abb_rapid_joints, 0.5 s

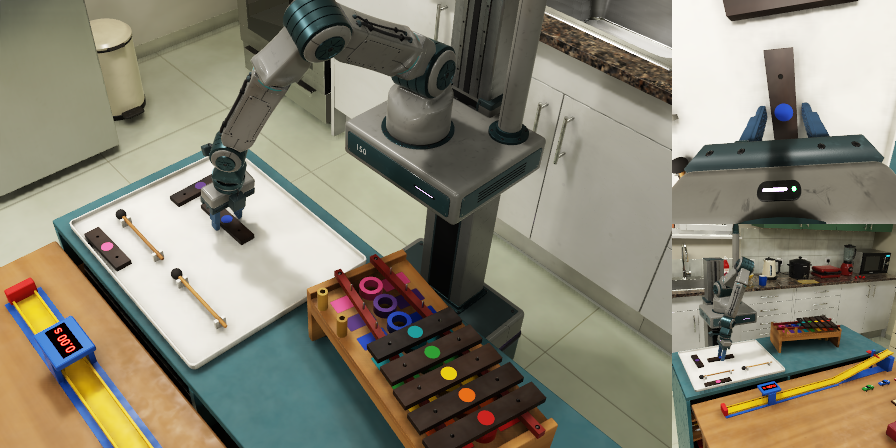R joints -9 51 -31 116 39 19 42, 484 -169 20, 0 -21 -98, -100 1 0, 50. Torso joints 549. Base. Camera 1129 944 1181, -48 -55 -68, -75 66 0
MoveAbsJ [-8.9,50.6,-30.6,116.5,38.6,18.6,42.5], vmax, fine, tool0;
g_MoveTo 50.0;
Set_torso [549.3];
Set_base [0.0,0.0,0.0];

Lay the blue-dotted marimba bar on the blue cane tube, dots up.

MoveAbsJ [-9.8,49.5,-31.8,116.9,37.9,19.7,42.9], vmax, fine, tool0;
g_MoveTo 25.0;
Set_base [-0.1,0.0,0.0];
